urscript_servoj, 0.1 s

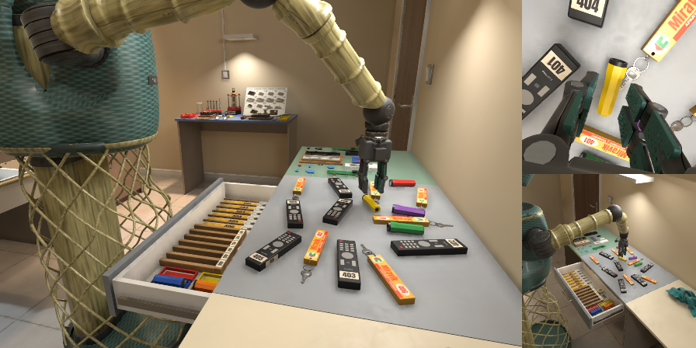R joints 104 7 31 68 -45 -48 -63, 903 -72 873, 0 0 -100, 99 14 0, 37. Torso joints 762. Base. Camera 661 -1015 1214, -10 94 -31, 99 10 -1
servoj([1.8140, 0.1243, 0.5440, 1.1862, -0.7864, -0.8380, -1.0978])
rq_move(171)
set_torso([0.762])
set_base([0.000, 0.000, 0.0000])

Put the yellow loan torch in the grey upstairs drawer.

servoj([1.7810, 0.1262, 0.5406, 1.1611, -0.7950, -0.8212, -1.1314])
set_base([0.000, 0.000, -0.0001])
